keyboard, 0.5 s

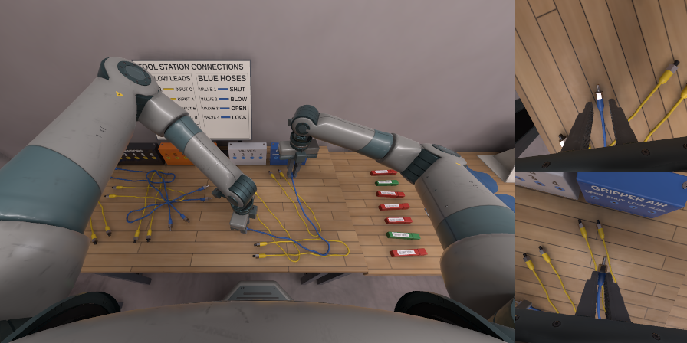R 137 579 434, 0 100 0, 100 0 8, 12. L -49 672 255, -1 100 0, 22 0 98, 30. Base. Head 0 52. Camera 702, 0 79 61, 100 0 0

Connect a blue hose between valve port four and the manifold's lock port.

R> x12 L> a1 f6 s1
